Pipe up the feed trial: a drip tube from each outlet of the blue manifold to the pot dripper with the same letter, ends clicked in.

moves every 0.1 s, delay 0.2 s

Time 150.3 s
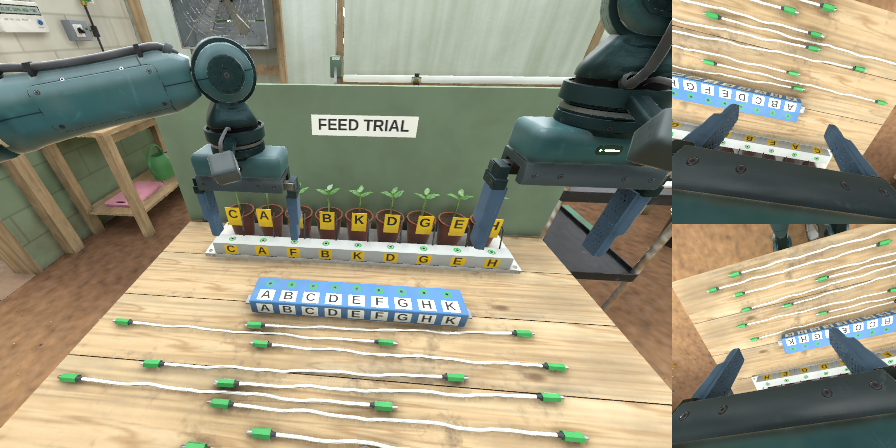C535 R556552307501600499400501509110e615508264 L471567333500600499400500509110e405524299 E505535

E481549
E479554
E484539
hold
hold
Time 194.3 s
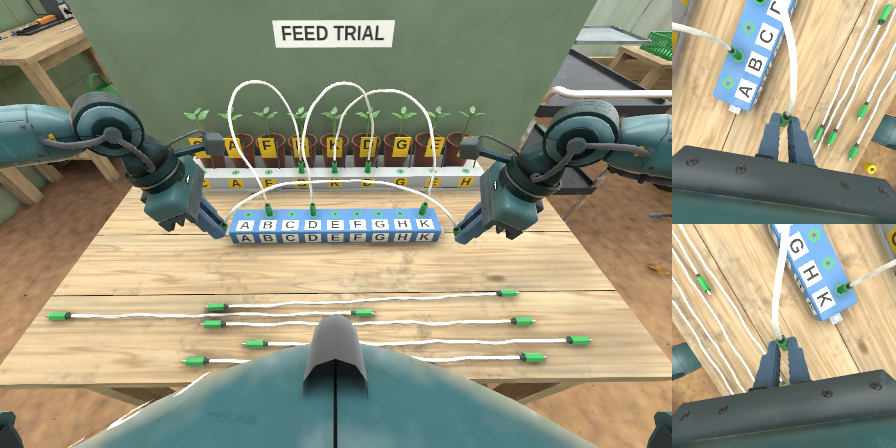C548 R550595325466593516535497594012e626533270 L449593329536593511526502403011e376533269 E500548

R455490520510526516500e487504521 L477474540507483483500
R458492523510526514500e482512528 L478476545507483486500
R464497524509523511500e480517530 L485482548506484488500
R470500524507520509500 L494488551504487491500
R477505524504516506500 L507498553503490494500
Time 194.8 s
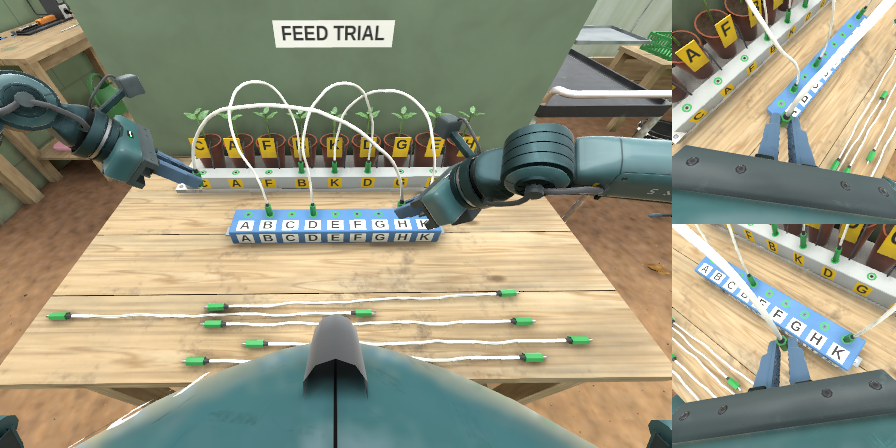C548 R528590334456577547571498570012e622535278 L438581348555576535552501415011e372535262 E500548

R484510523502511503500 L517506553502493497500
R488514520501507501500 L523516547501495499500e528502543
R490516518501504500500 L526522541500497500500e530503539
R491516516500502500500 L527529533
R493516514500501500500 L526532526500499501500
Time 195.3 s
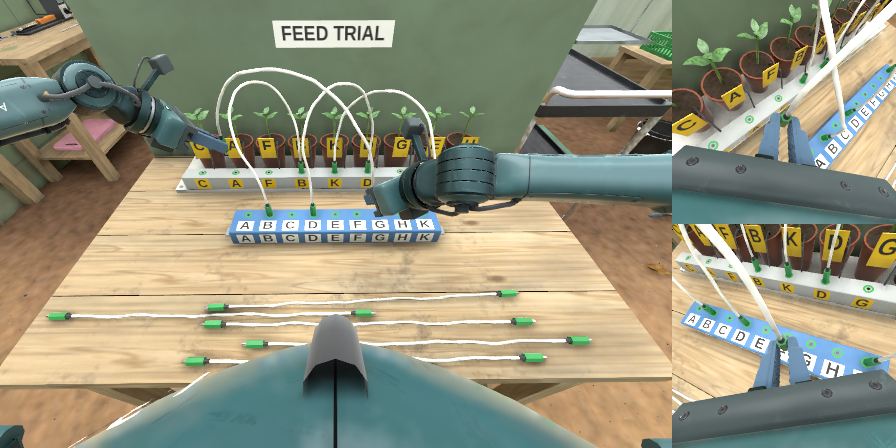C548 R517595347463571561585500552012e608544292 L446585377555570545565499424011e385537283 E500548

R493514512 L523530520
R494513509 L520526515
R496509507e494503504 L514519511
R498505504e495500503 L509512507
R499501502 L504505503
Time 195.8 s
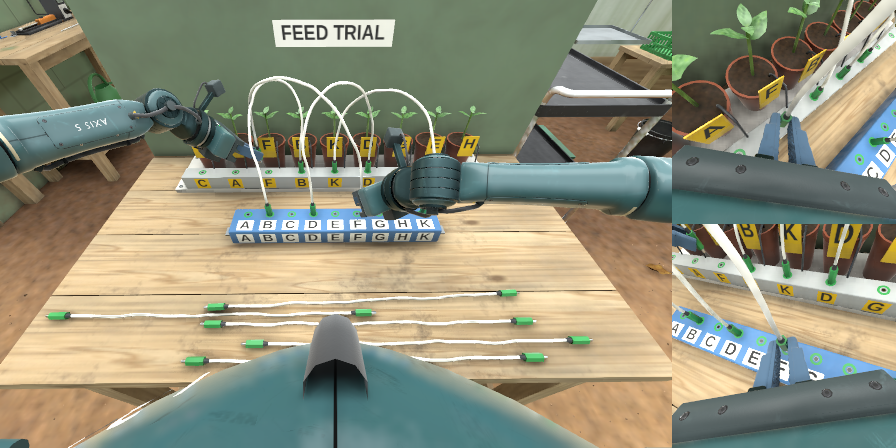C548 R513602353464571561586500551012e603548296 L457599387554571546565500424011e398544294 E500548

hold
hold
hold
hold
R500502500 L501503500
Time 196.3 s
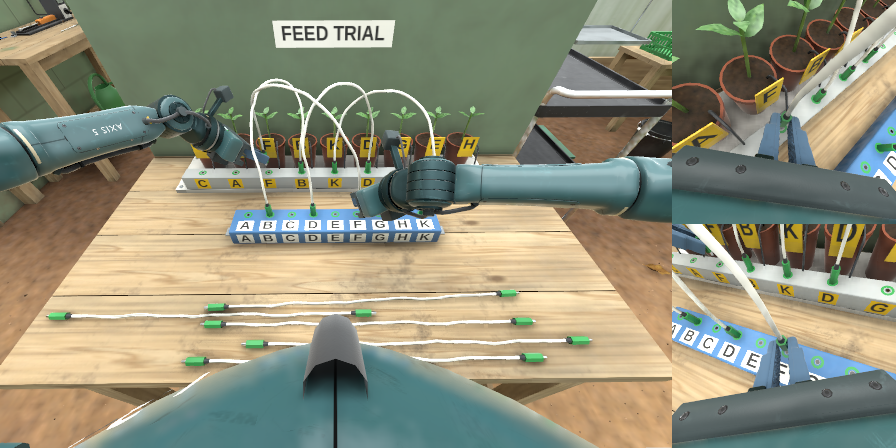C548 R513603354464571561586500551012e603548296 L458601388554571546565500424011e399545295 E500548

R500505500 L501506500
R499508500 L502509499
R499510500 L501510499
R499510500 L501511499
R500510500 L500511500500500501500
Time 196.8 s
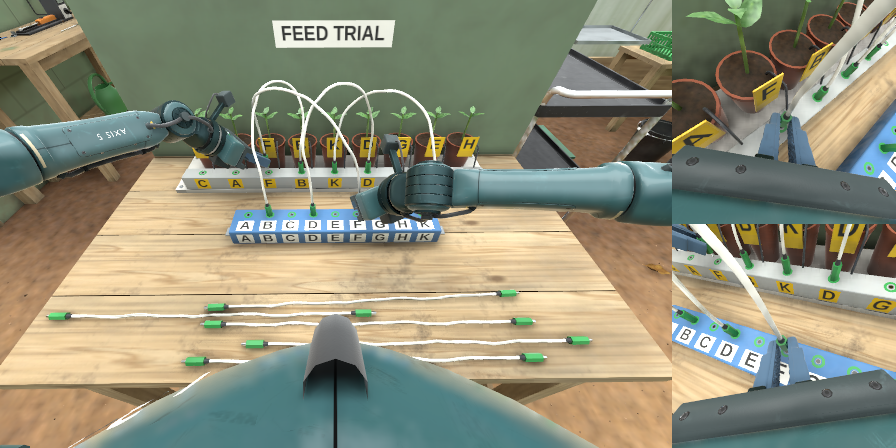C548 R513606354464571561586500551012e602550296 L459604388554571546565500424011e399546296 E500548

R500512499498500499500 L499514499499500502500
R500514498 L497517498498500502500
R502518498496500498500 L496524497496500503500
R502523498494500497500e495502503 L495530496495500505500
R503527497e493502504 L494533496494500506500
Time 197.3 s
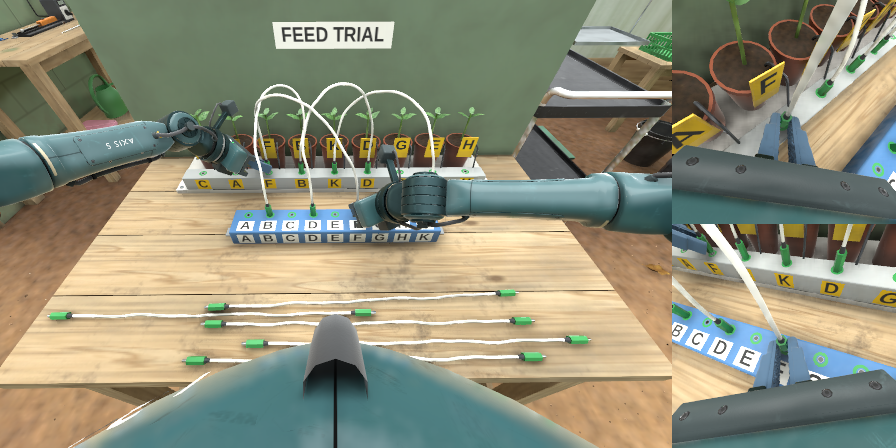C548 R512610355464570561586500551012e601553297 L459608389553571546565500424011e400549297 E500548

R503529496493501496500e494506503 L494534495
R503529497e494506503 L494533495493501505500
hold
R503521497494500497500 L495528496494500505500
R502517498495500498500 L496523497495500504500
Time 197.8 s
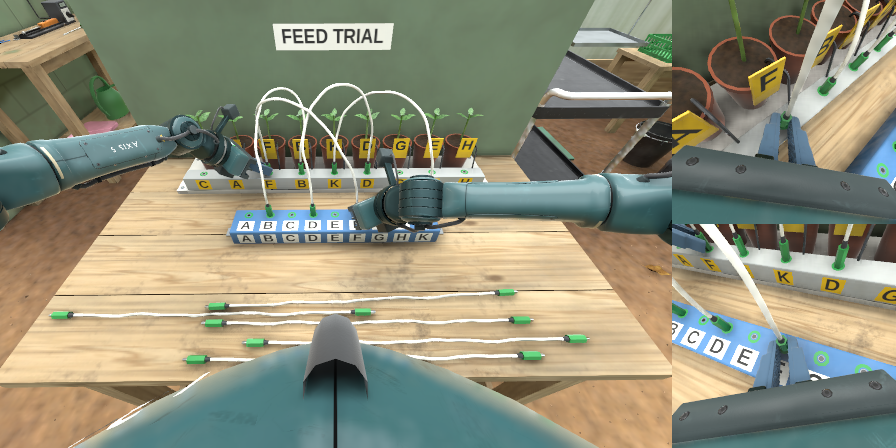C547 R512611355464571561586499551012e600553299 L459609389553571547565501424011e401550298 E500548

R502510499497501499500 L497515498496500502500
R501504500499501500500 L499506499498501500500
R500499501500500500500 L500501500499501500500
R500496501500500501500 L501497501500500499500
R500495501 L501496501
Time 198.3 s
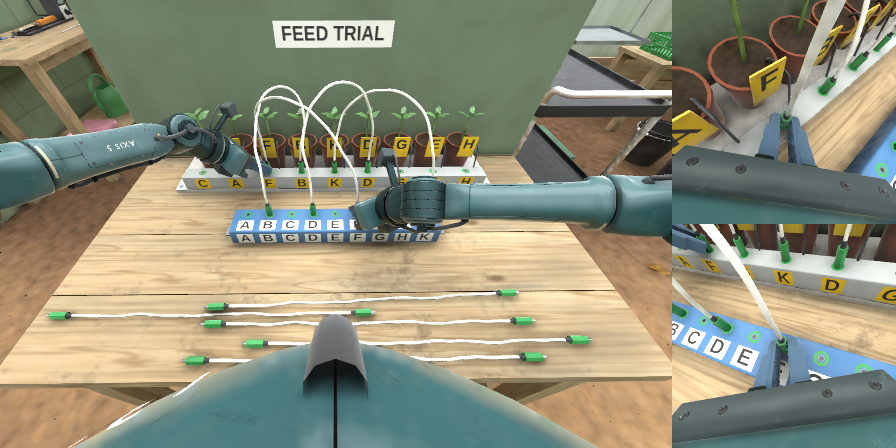C548 R513611354464570561586500551012e601553296 L459608388554571546565500424011e400549296 E500548

hold
hold
R500495501502500500514 L501496500501500499514
hold
hold
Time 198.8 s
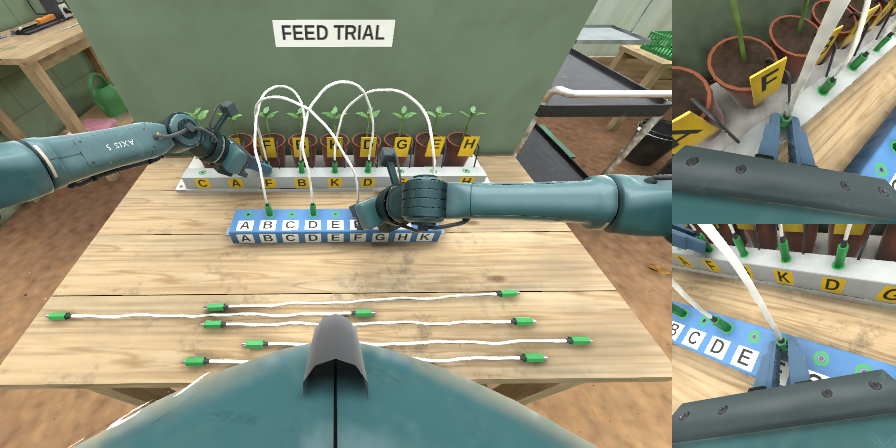C548 R513610354464570561586500551015e601553296 L459608388554571546565500424013e400549295 E500548

hold
R501501498 L498502499
R502496496 L495500496
R503490493 L489499489
R505483490 L480498483
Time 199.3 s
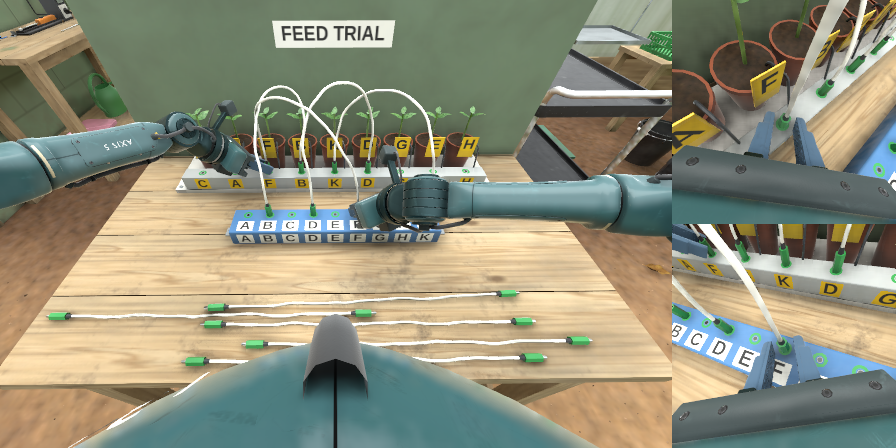C548 R513609353464570562586499551026e602552296 L458607387554570546565500424025e399549295 E500548

R508477487499500500500e511484494 L475495475
R509473485498499498500e511479494 L474492467499501502500
R510473483497498496500e512477493 L479487460499502504500
R511475481496496493500e510476494 L489482455498502505500
R515482477494494489500e508475493 L500481451496503509500e486487484
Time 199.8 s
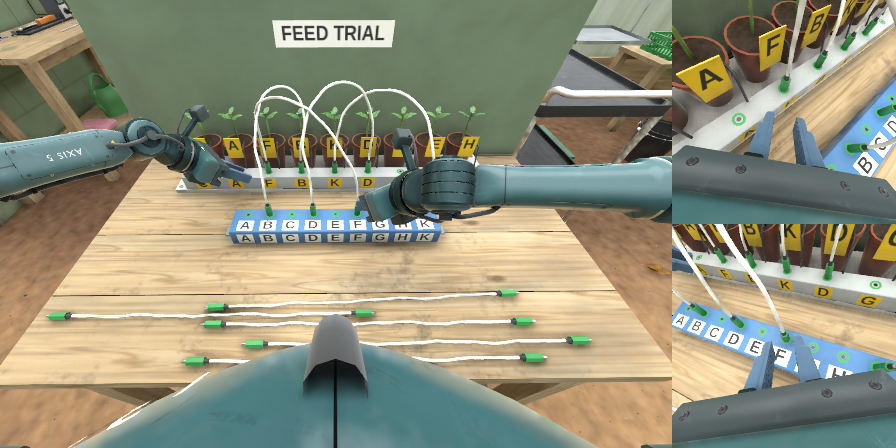C548 R517596346465572560585498552026e608543292 L447604372553572546564501423025e384543282 E500548

R520490473492492486500e508476492 L509482448494505513500e490473483
R526498468490490482500 L512486445493507518500
R533504463488488478500 L510492443491508523500
R539510458486486475500 L505501442489509527500
R544514455484485473500 L500507441488510529500
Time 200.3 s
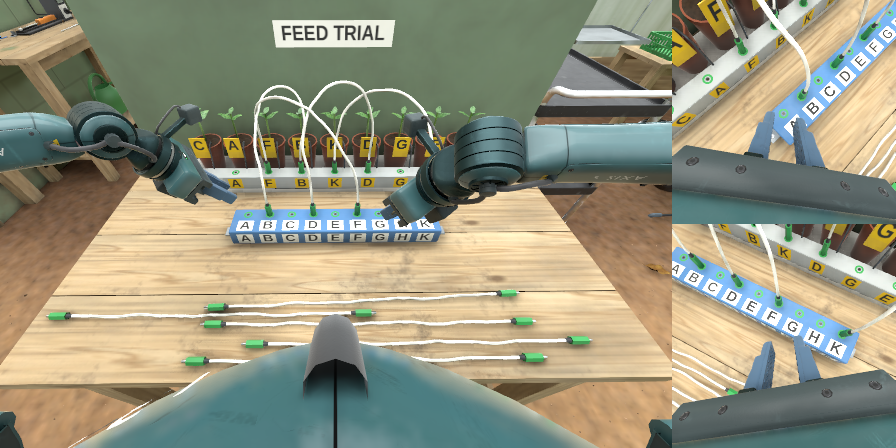C548 R528591332477586545575486565026e612533289 L449595347538586535556508418025e378532273 E500548

R547517454483484472500 L496511440488511531500e518479518
R548519454483484471500 L495513441488512532500e526478526
R548521456484484471500 L495516442487511532500e535482534
R547522457484484471500 L494519444487511532500e544488540
R545524459484485471500 L494522446488511531500e554497544
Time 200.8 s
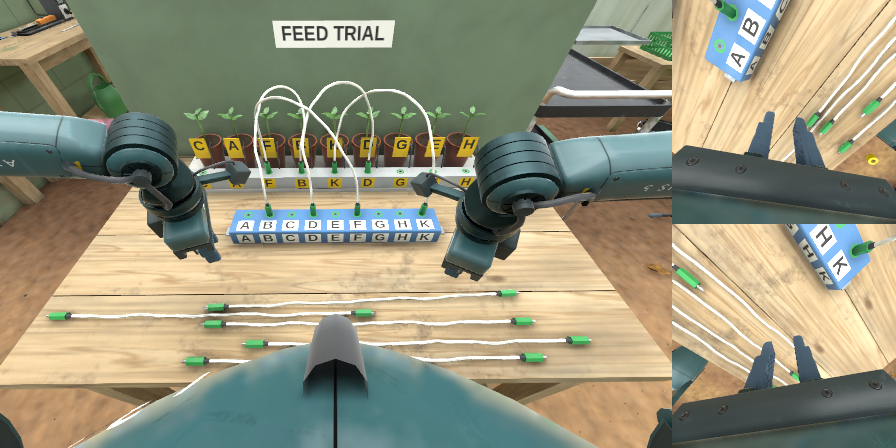C548 R555600306520597515539478589026e615528285 L448601312485598510530514406025e389520284 E500548

R544525461484485472500 L495523449489510530500
R540524465485486474500e485512517 L496522454490509527500
R533520470488488478500 L497519461491508522500
R524514478491491483500 L497515471493506517500
R516510485493494489500 L498510480495504512500
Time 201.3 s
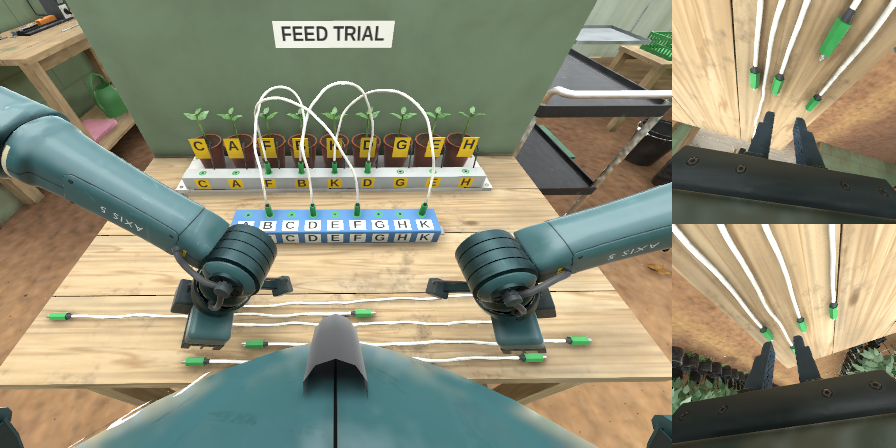C548 R577612286562578502506494600026e609534291 L445612286438579500506505400025e420526305 E500548

R510506492496497494500 L500506489497502506500
L500503495498501502500
hold
R499500500500500500500
hold
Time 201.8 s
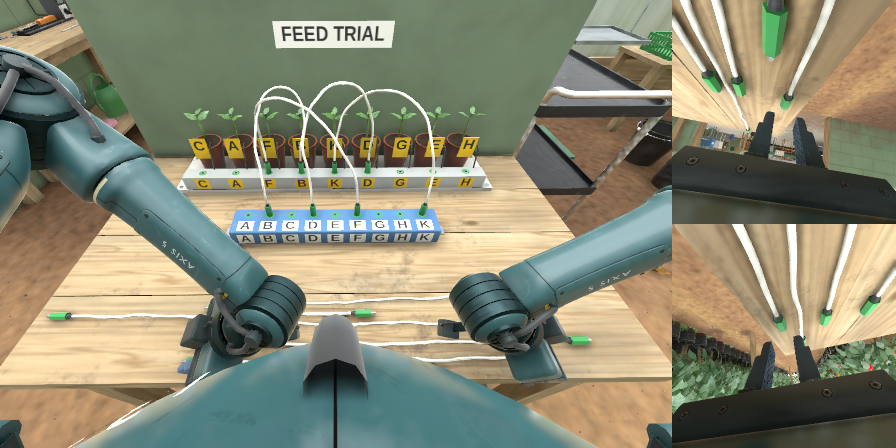C548 R582615282570571501499500600026e606537294 L445615280429571499501500400025e429532308 E500548

R499502500 L500501501
R499506500 L500505501
R499510500500499500500 L499510501
R499513500 L499514501500501500500
R499513500 L500514500
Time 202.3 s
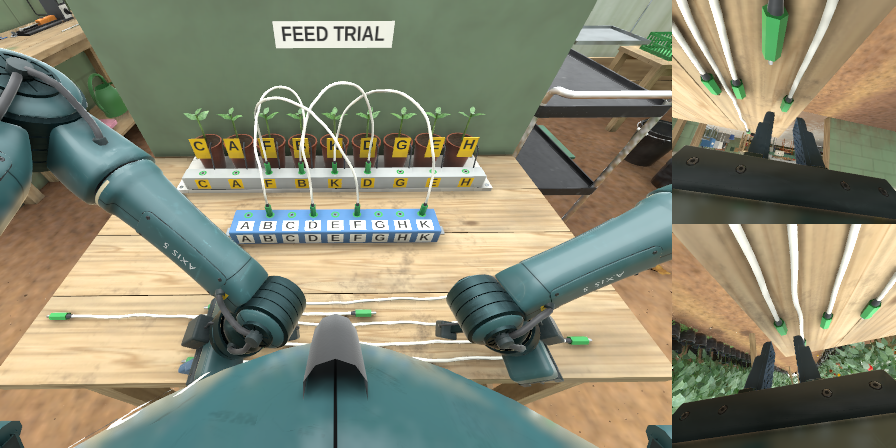C548 R581616282571571501499500600026e606538294 L445617280429571499501500400025e429533308 E500548

R500510500 L500510500
R500506500500500500475 L500505500500500500474
L500502500
hold
hold
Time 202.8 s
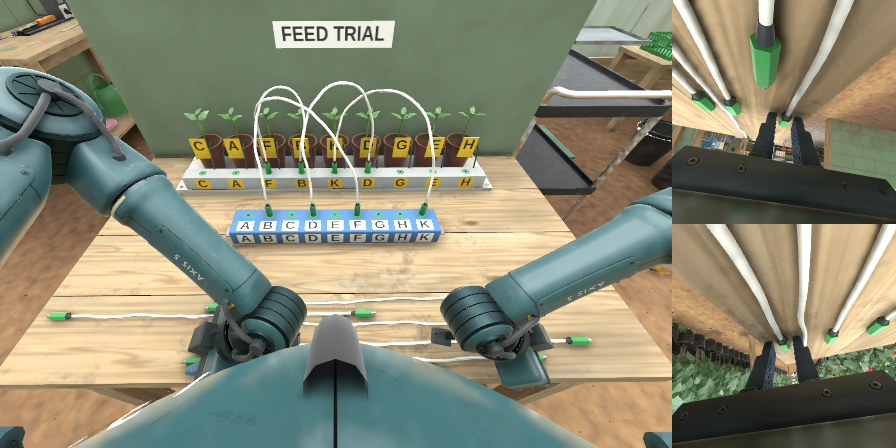C548 R581622282571571501498500600015e604542296 L445622280429571499501500400013e430537309 E500548

hold
hold
R499499501500500502500 L500499501500500498500
R497495501500500506500 L500495502500500494500
R490489503500500512500 L497489504501500488500
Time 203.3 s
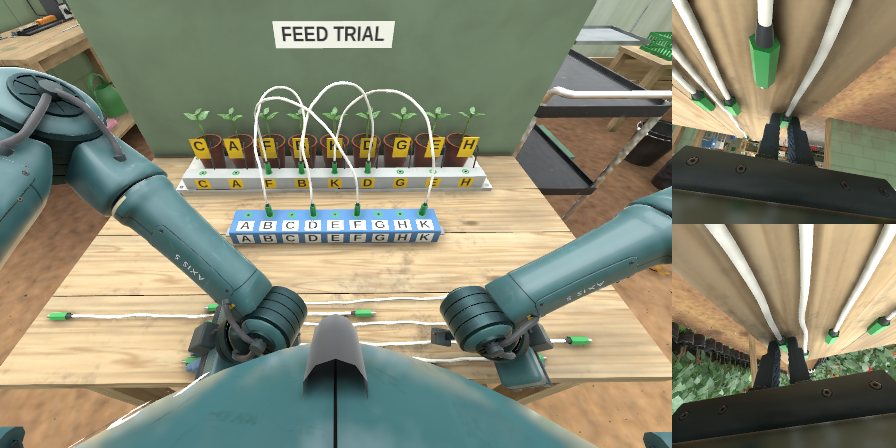C548 R581621282570571501498500600012e604542295 L445621281430571499501499400011e429536309 E500548

R480483506501501519500 L494483507501499481500
R472480509501502523500 L490480510500499477500e423478463
R468481510501503523500 L486481513501498477500e417487449
R466482511500504523500 L483482515501498477500
R462482513501505523500 L482481517501498477500
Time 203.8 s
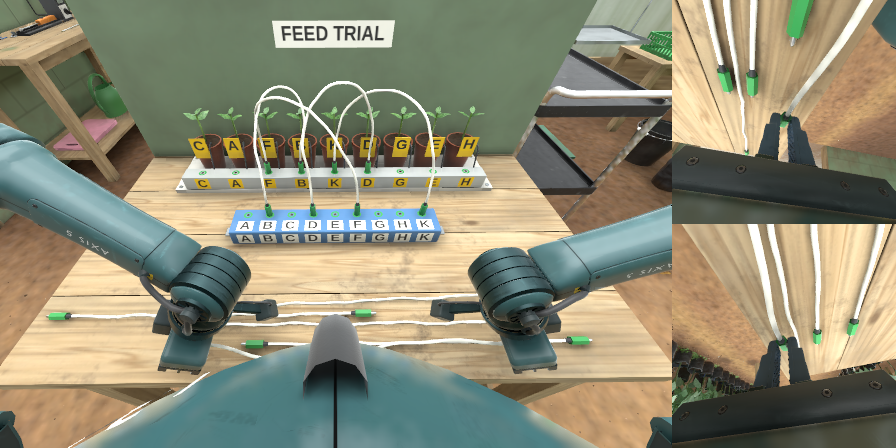C548 R570613285542591500502499600012e616533285 L440613285458591499503500400011e398526293 E500548

R456482515503507523500e506492493 L479482519502497477500
R451482517503508524500e501493498 L476482521502496477500
R444481520504510524500e495496506 L473482524503495476500
R438481522505513524500e489500514 L470482527503493476500
R435482522506516524500e482501519 L468482528503492477500
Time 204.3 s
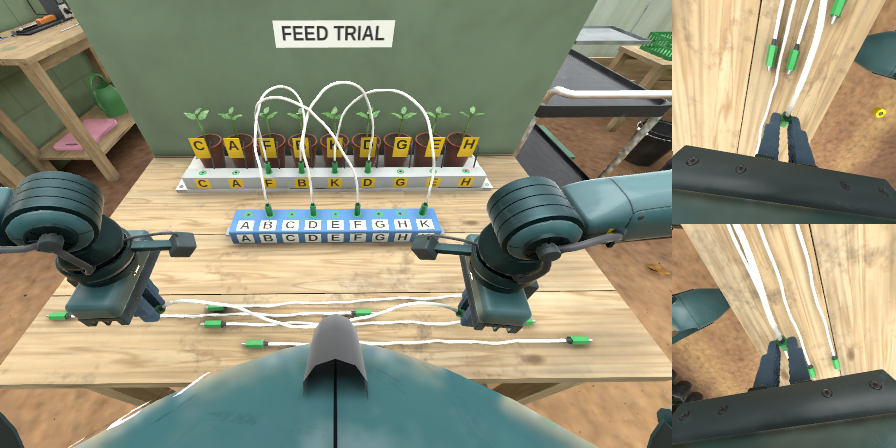C548 R545603294500600502516498599012e617529283 L428603296502600501510501400011e369533250 E500548

R434483523507517523500e476502523 L470482529504492479500
R435485525507518520500e470502527 L478483531504491481500
R435487526508520517500 L487483534504491482500
R437490528508522514500 L499482538505490485500
R438492530509523511500 L509482541505489488500
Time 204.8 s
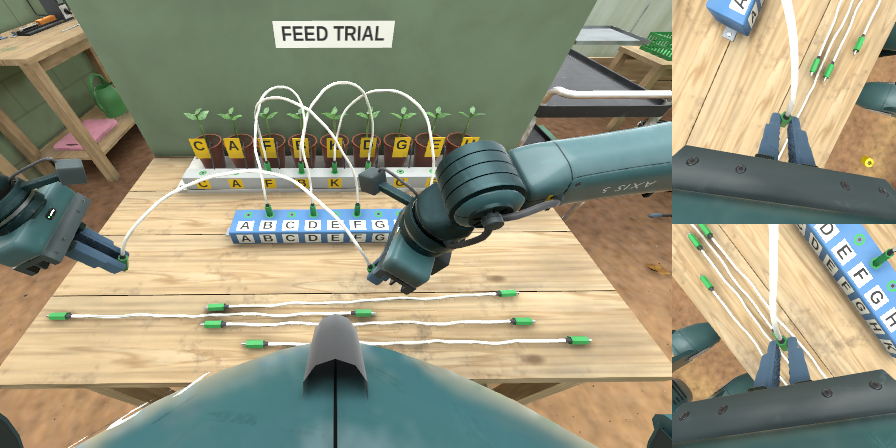C548 R509594307466592521548498588012e602530296 L415593313539591511526500404011e366541236 E500548

R440493531509524509500 L516483544505488489500
R440494532509524508500e430506522 L518483545505488489500
R441495532509525508500e430507516 L519482545505488490500
R442495532510525508500e428508509 L519482546505488490500e507490527
R449497531509523507500 L515486548504488491500
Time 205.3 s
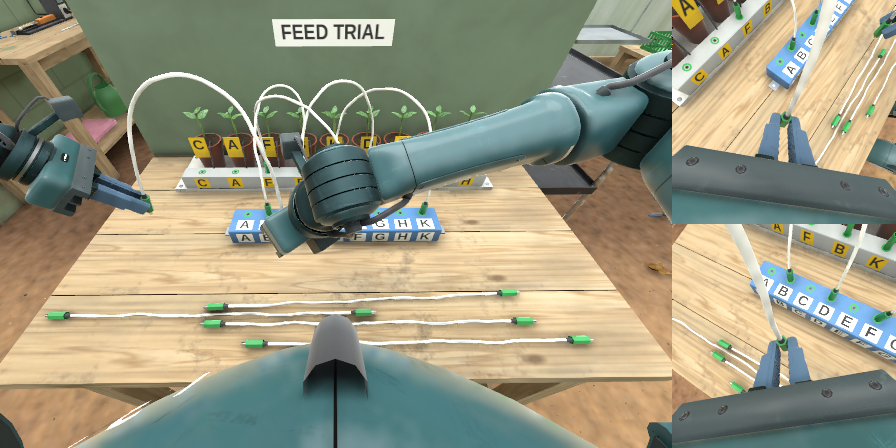C548 R476590323467580550581497559012e568533310 L423583336553580529547501412011e369533249 E500548

R458501530507521505500 L509492550503489493500
R470504530505518503500 L503497554503491495500
R481509528504515502500 L497505555502493497500
R490514526503511501500 L497514552501495499500
R496517524501507500500 L502521546501496500500
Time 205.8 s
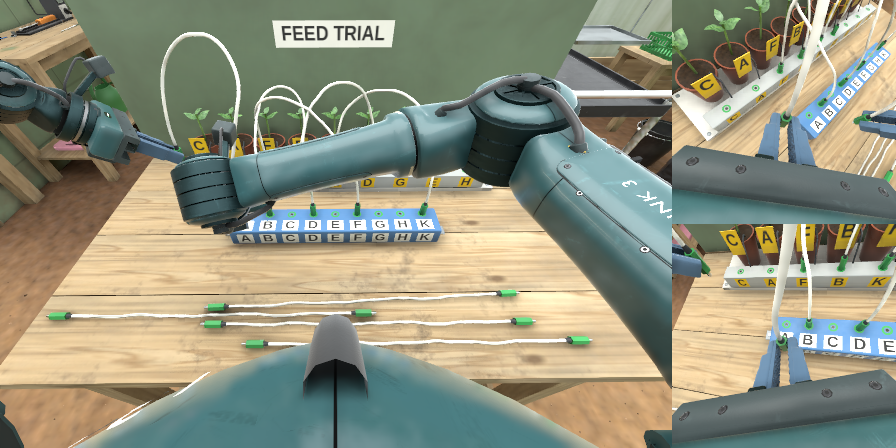C548 R457590338480572567596500529012e543538309 L427580362556571543561499421011e374531264 E500548

R498517521500504500500 L511528538
R498517518500502500500 L518532530
R497516515 L520533523
R498514512 L519529518
R499509509 L515521512
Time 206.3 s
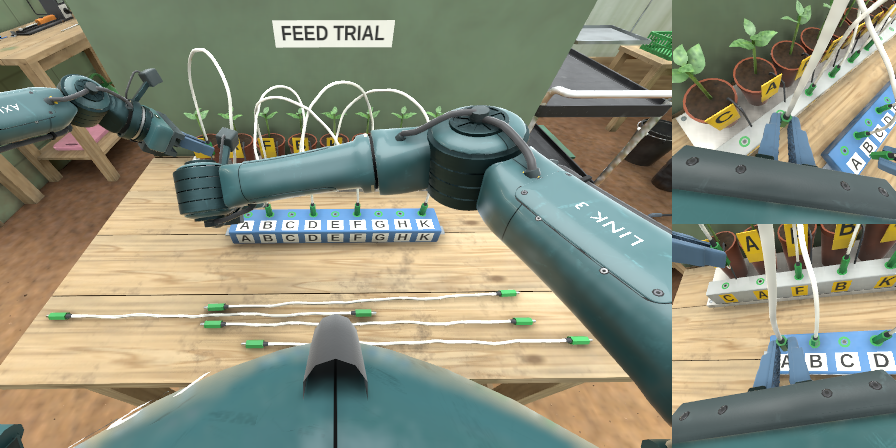C548 R454600350487571569598500519012e535545306 L433594384554570546565500424011e388538287 E500548

R499506505 L510513507
R499503502 L505507503
R500501501 L502503501
hold
hold
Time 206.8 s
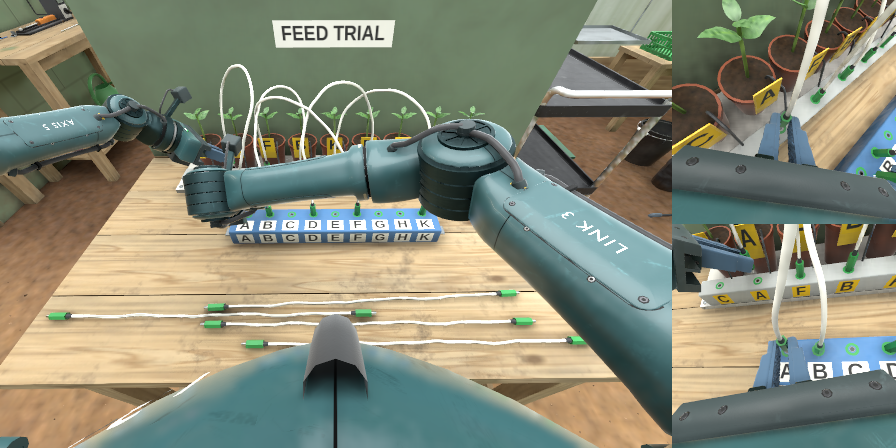C548 R453603353487571569598500519012e534547306 L438601388554570546565500424011e393542291 E500548

hold
hold
R499502500 L500502500
R498505500 L500505500
R498508500 L500508500
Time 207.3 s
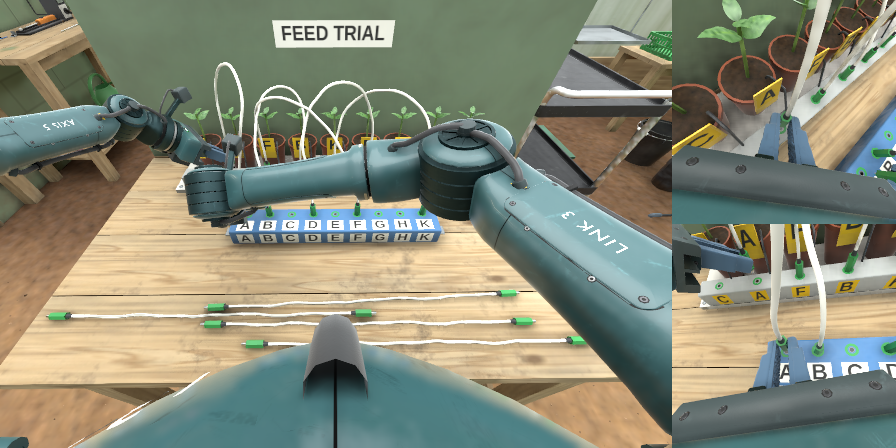C548 R453603353487571569598500519012e533547306 L438601388554570546565500424011e393542291 E500548

R499509500 L500510499e502502503
R499509500 L500511499499499501500
R500509500 L500512499
R500511500499500500500 L499514499499500502500
R500514500498500499500 L497518498498500503500
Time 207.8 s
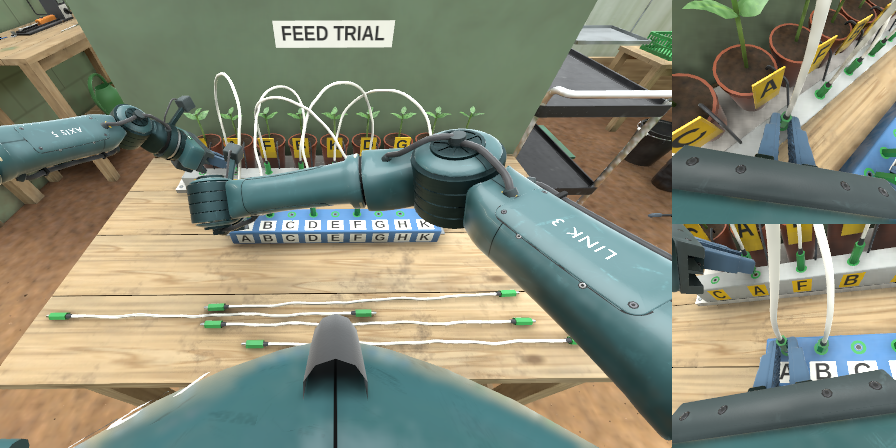C548 R453608353487571569598500519012e532550305 L438606388553571546565500424011e394544292 E500548

R500518500497500499500 L495524496496500504500
R500522500495500499500 L494530495495500504500
R500525500494500498500 L493534495494501505500
R500527500493500498500 L493536495493501505500
R501524500
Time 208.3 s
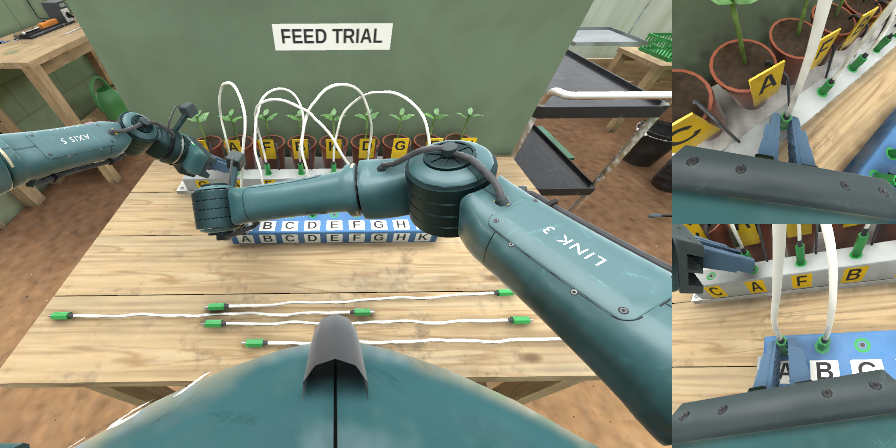C547 R452611354487571569598500519012e530553306 L437609389552571547566501424011e395546294 E500548

R500523500
R500520500494500498500 L494528495494500504500
R500516500495500499500 L495523496495501503500
R500509500497500499500 L497514498497501502500
R500503500499500499500 L499506500499501500500
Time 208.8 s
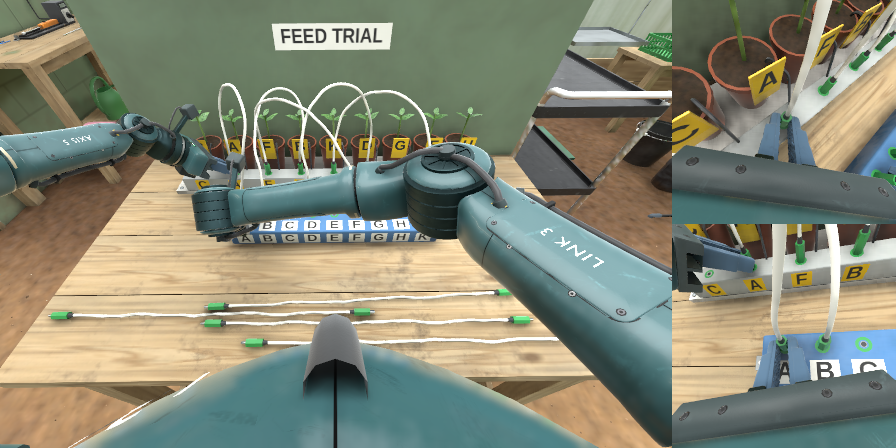C548 R452611354486571570598500519012e531552306 L437609389553571546565501424011e395546294 E500548

R500498500500500500500 L500500501500500499500
R500495500501500500500 L500496501500500499500
R500494500 L501496501501500499500
L501495501
hold
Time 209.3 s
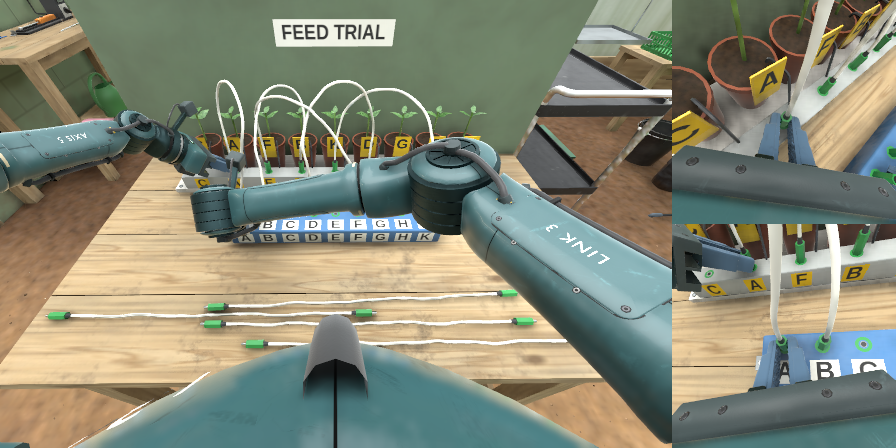C548 R453610353487571570598500519012e532551305 L438608387554571546565500424011e394545292 E500548

hold
R500494500502500500514 L501495501501500499514
hold
hold
R500504499500500500500
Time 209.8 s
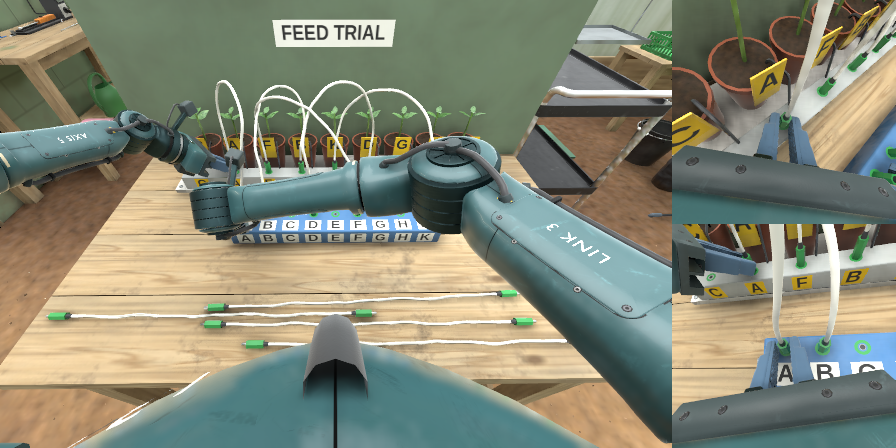C548 R453608353487570570598500519025e532551305 L439607388554570546565500424022e394545292 E500548

R500502498 L498502499
R501497495 L495501496
R502490492e503490502 L489500490
R502484490 L482498484
R503478487 L475496477
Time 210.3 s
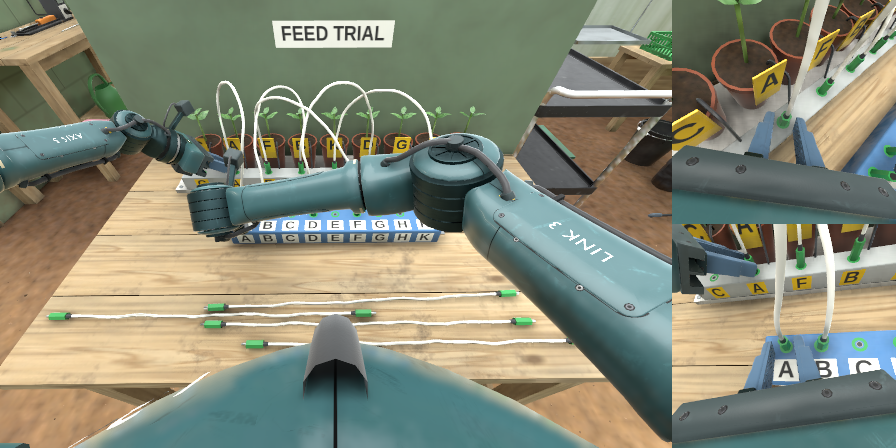C548 R453607351487570570598500519026e533549305 L436608386554570546565500424025e392545290 E500548

R504475483498499499500 L469493469500500501500
R503473481497498497500 L467488462499501503500
R503475479495496494500 L469483457498502505500
R506481478493493491500 L473481454497503508500
R511487476491490488500 L477481453495505511500
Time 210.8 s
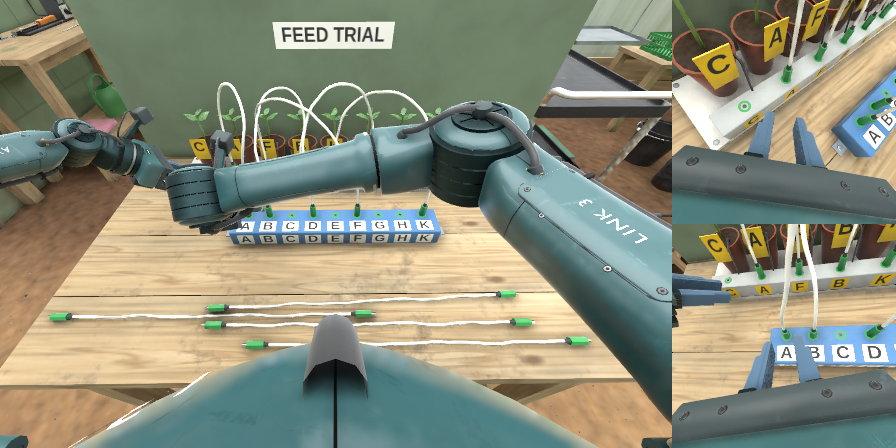C548 R455594342487573567597496522026e536541307 L420602369552573545564502423025e378540273 E500548

R517495474488488486500 L479484453493506515500
R523502474485487483500 L479491455492507520500
R529507475484485481500 L478498457491508523500e494491479
R535511475483483479500 L476504459490509525500
R539513475481482478500 L474507461489509527500
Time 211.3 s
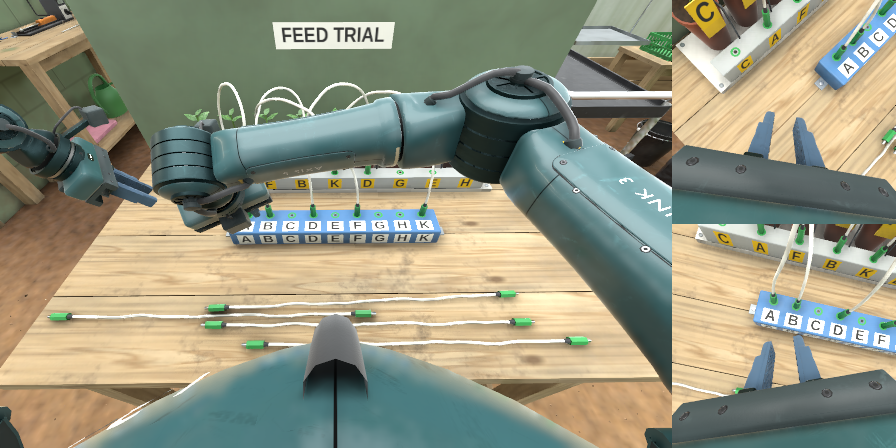C548 R465592328498589546586478547026e541535308 L408595344531590531553511416025e370534255 E500548

R541514475481482478500 L473509462488510528500
R541516475481482478500 L474511463489510528500
R541518477481483478500 L474513463489509528500
R540519477482482477500e500500500 L474516464489509528500e498509497
R538521478482482478500e495495499 L475519465490509527500
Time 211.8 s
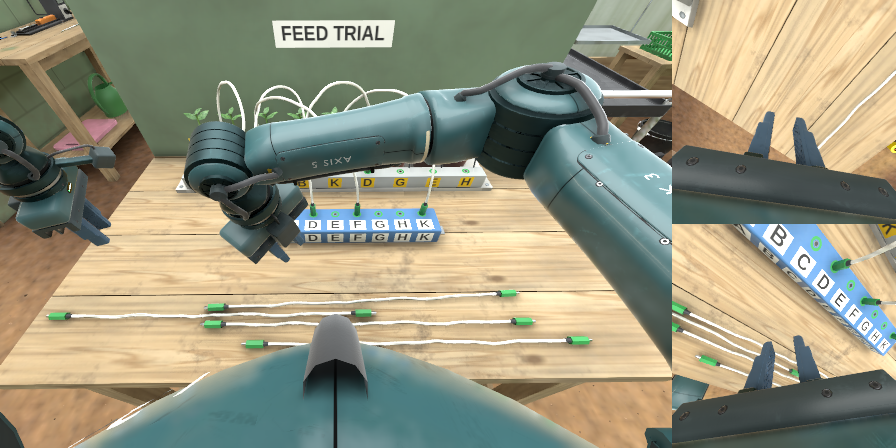C548 R487599315525595517553472580026e547536310 L394600323486598510530514406025e369534250 E500548

R537521479482483478500e491492498 L476521467490509526500
R537522480482483478500e489499498 L477521468490509526500e500507504
R533520483483484480500e486500497 L480519471491508523500e500509506
R528517485485486483500e487504498 L483516475492506520500e501510505
R521512489489490487500e491507499 L487512482494505515500e500510505
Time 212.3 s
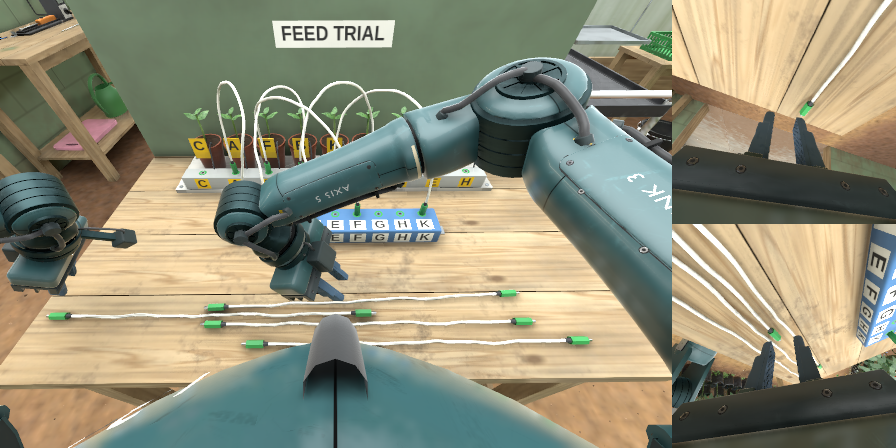C548 R507611304559580501514489598026e543535309 L382611305443582500509506401025e368539250 E500548

R515509492493493491500 L492509488496504510500e500505504
R509505496496496495500 L496505493498502506500
L498502497
hold
hold
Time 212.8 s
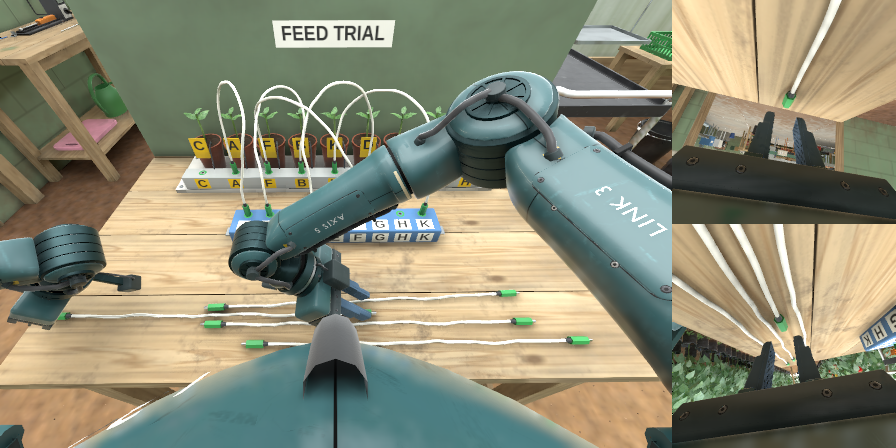C548 R514614300571571499501500600026e540538308 L377615299429571499502500400025e369541252 E500548

hold
R500503501500499500494 L500504500
R500506501500498500500 L501508500500501500500
R499509501500498500500 L501512500
R499511500500498500500 L501514500
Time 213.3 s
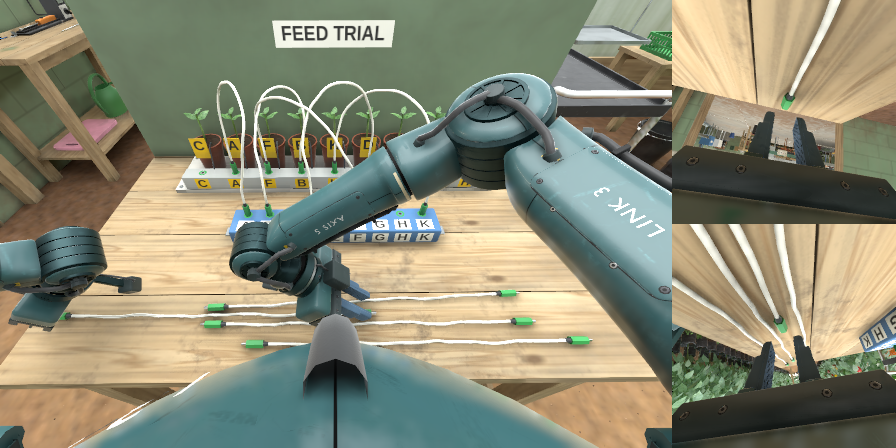C548 R514616301571571500500500600026e540538308 L378617299429571499502500400025e369542253 E500548

R500509500 L501512500
R500506501 L500508500
R500503502 L500504500
R500501504
R500500505
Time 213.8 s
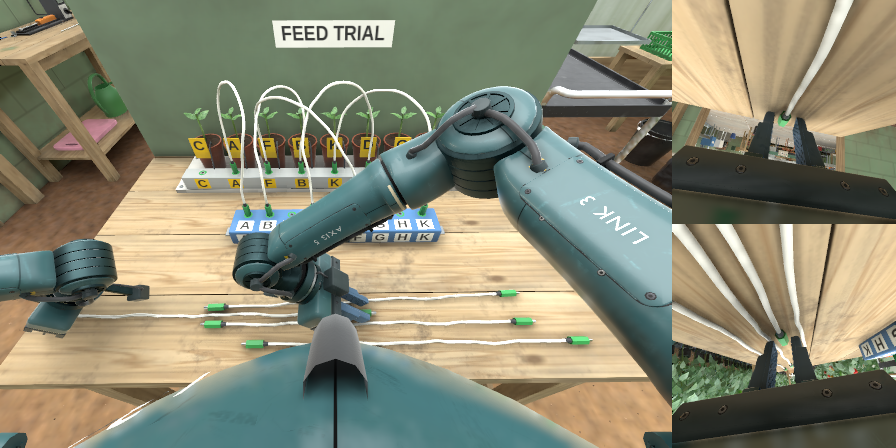C548 R514620301571571502498500600020e539541308 L378622299429571499501500400025e370543255 E500548

R500500504
R500502502
R500503501
R500504500
R500504499
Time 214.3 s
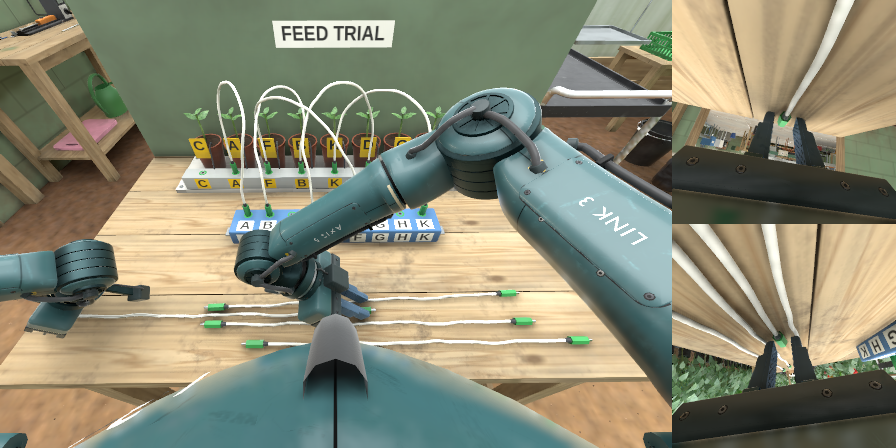C548 R514620303571571501498500600020e539541308 L378622299429570499501500400025e370543255 E500548

hold
R500504499500500501480 L500501500500500500475
R500504499499500501500
hold
hold
